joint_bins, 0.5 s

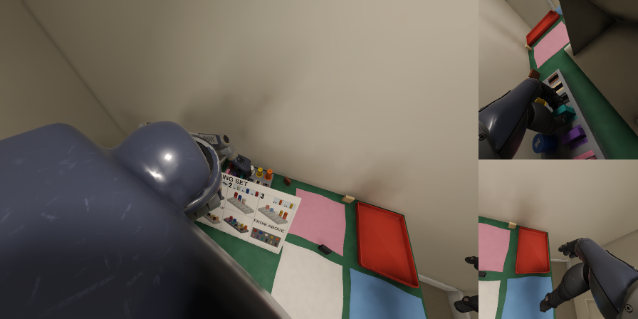R joints 59 57 -62 119 44 -98 34, 461 -239 377, 0 0 -100, 100 0 0, 96, tips 15 -12 123, 21 106 124, 4 106 125, -13 107 122, -28 104 102. L joints 85 66 -122 63 129 -49 -105, 376 411 66, 2 0 -100, -50 87 -1, 9, tips 15 -34 124, 24 -58 126, 6 -58 125, -10 -42 56, -22 -42 51. Torso joints 727. Base. Head 52 52. Camera 79 60 802, 38 48 -79, 79 -62 0

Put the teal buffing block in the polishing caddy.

128 128 128 128 128 128 128 255 128 128 128 128 128 128 128 128 128 128 128 128 128 128 128 126 123 129 122 127 128 125 0 128 128 128 128 128 128 128 128 128 128 127 128 128 128 128 128 128 128 128 128 128
